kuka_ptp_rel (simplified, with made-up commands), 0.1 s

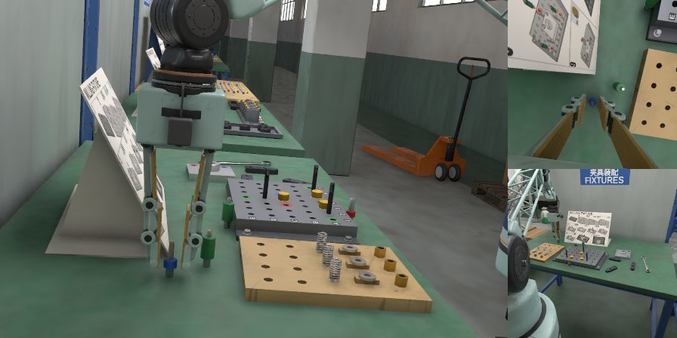R joints -27 66 56 0 58 117, 952 469 30, 0 0 -100, -100 0 0, 32. Torso joints 161. Camera 944 1317 351, -12 -97 -22, -99 10 10

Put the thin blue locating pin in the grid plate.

GRIP(16.2)
